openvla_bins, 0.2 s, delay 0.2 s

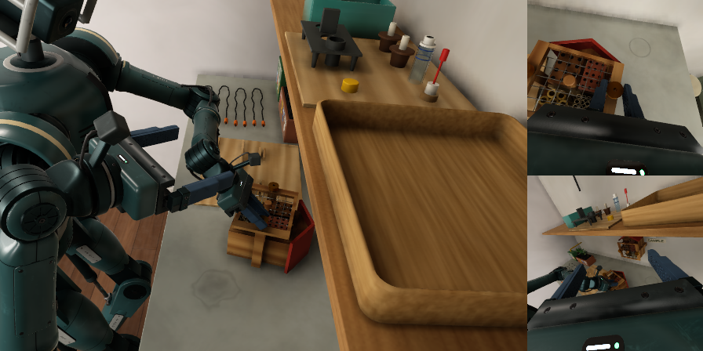R -91 -26 551, 69 -25 68, 68 55 -49, 110. L -3 102 974, 62 69 37, -15 57 -81, 28. Base. Camera 822, 11 -80 -60

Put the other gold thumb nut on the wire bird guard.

128 128 128 128 128 128 255 128 130 130 128 128 128 0 128 128 128
